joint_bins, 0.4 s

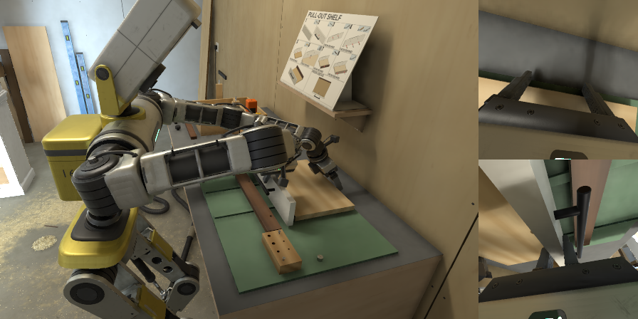R joints 103 1 -119 75 136 -44 132, 444 132 894, -10 49 -87, -98 -19 1, 18. L joints 75 19 -80 55 50 -64 52, 686 177 852, 53 10 -84, 19 -98 0, 100. Torso joints 370. Base. Camera 238 -708 1431, 11 87 -48, 99 -11 2

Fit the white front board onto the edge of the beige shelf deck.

121 124 132 109 129 117 119 0 124 131 127 136 125 128 134 231 128 128 128 128
